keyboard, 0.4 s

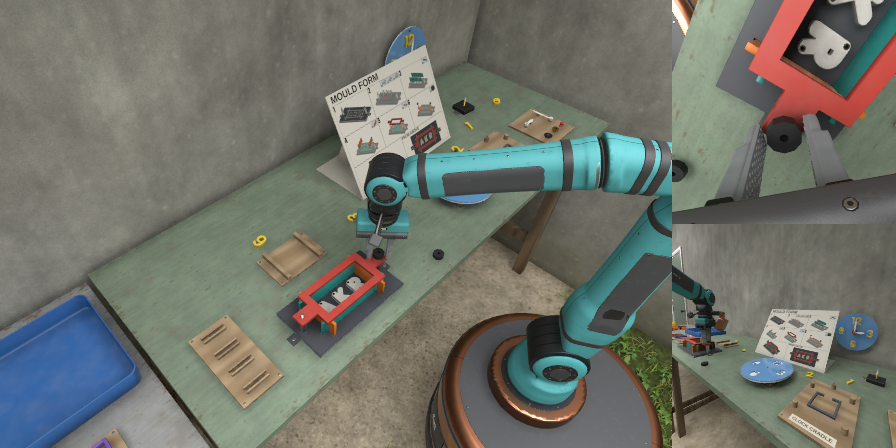R 108 833 707, 0 100 0, -100 0 3, 33. Camera 910, 1 72 69, 100 -1 0

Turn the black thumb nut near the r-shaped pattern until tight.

> q48
